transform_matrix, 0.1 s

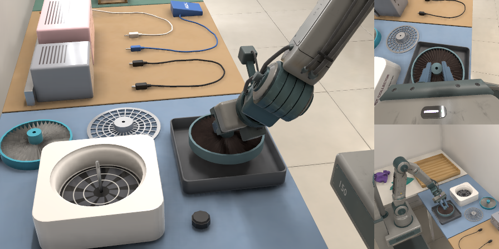R 402 -128 877, 19 -68 -71, -96 -26 -1, 25. Camera 582 591 1392, -12 -81 -57, -99 15 0
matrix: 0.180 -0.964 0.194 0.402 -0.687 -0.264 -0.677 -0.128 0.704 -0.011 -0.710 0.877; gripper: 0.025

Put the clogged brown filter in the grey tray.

matrix: 0.181 -0.964 0.194 0.403 -0.686 -0.265 -0.677 -0.128 0.704 -0.011 -0.710 0.851; gripper: 0.000
